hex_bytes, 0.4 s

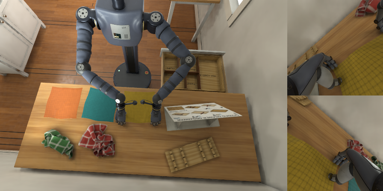R -138 1041 140, 0 100 -3, -5 -3 -100, 36, tips 16 20 125, 21 71 125, 4 71 125, -12 72 122, -28 74 109. L 84 1041 137, 0 100 -3, 6 3 100, 36, tips 16 -21 125, 21 -72 125, 4 -72 125, -13 -72 121, -28 -74 109. Base. Camera 1202, 1 95 30, 100 -1 0

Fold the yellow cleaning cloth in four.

8047FA803800800800CBF7FB8238048007B98008007C18018007C28007FF7B98007FC8097FC800800800CC27F67B87F5800847800800847800800831800800847800800800800
